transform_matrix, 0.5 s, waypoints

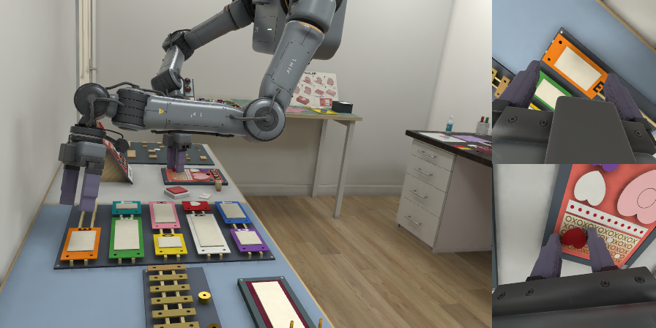R 309 -127 847, 0 0 -100, -50 86 0, 38. L 567 390 927, 13 30 -95, 45 -87 -21, 94. Base. Camera 475 1273 1276, -27 -92 -27, -96 25 10
right matrix: -0.865 -0.502 0.003 0.309 -0.502 0.865 -0.003 -0.127 -0.001 -0.004 -1.000 0.847; gripper: 0.038
left matrix: 0.885 0.446 0.132 0.567 0.394 -0.870 0.296 0.390 0.247 -0.210 -0.946 0.927; gripper: 0.094
base: 0.000 0.000 0.000

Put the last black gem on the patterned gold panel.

right matrix: -0.864 -0.503 0.003 0.309 -0.503 0.864 -0.003 -0.127 -0.001 -0.004 -1.000 0.855
left matrix: 0.885 0.446 0.132 0.566 0.394 -0.870 0.296 0.390 0.247 -0.210 -0.946 0.927
